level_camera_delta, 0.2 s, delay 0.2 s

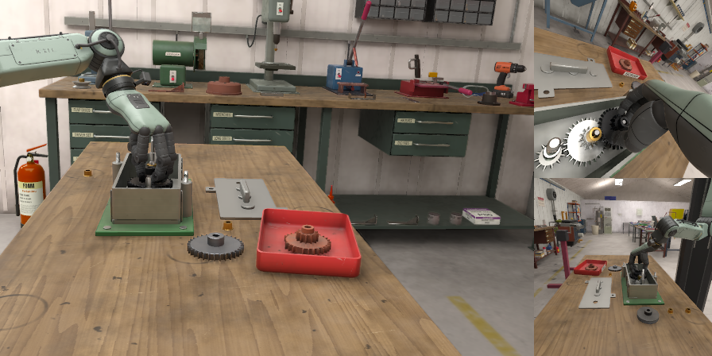R -221 289 1056, 0 100 0, 77 0 -64, 33, tips 20 30 148, 31 82 150, 8 82 150, -14 52 67. Base. Camera 364, 1 26 96, 100 -6 0

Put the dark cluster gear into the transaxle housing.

R499501499500500500485t502535487i498485496m499480491r500500500 B500500500
